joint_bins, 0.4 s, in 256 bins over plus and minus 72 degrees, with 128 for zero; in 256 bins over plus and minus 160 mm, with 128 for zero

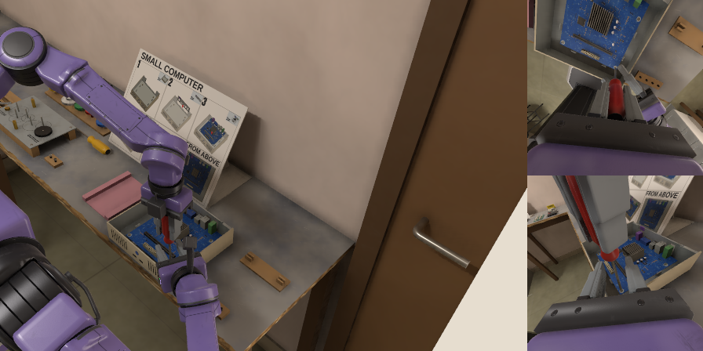R joints 14 73 129 125 137 17 -95, 414 -110 89, 39 87 -31, 91 -41 -1, 36. L joints 112 -4 68 86 92 83 72, 412 -113 158, -1 0 -100, 25 -97 -1, 24. Torso joints 754. Base. Camera -56 -701 974, 60 45 -66, 65 -75 8

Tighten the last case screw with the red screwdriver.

128 128 128 128 128 128 128 98 128 127 127 127 129 127 149 32 128 128 128 128
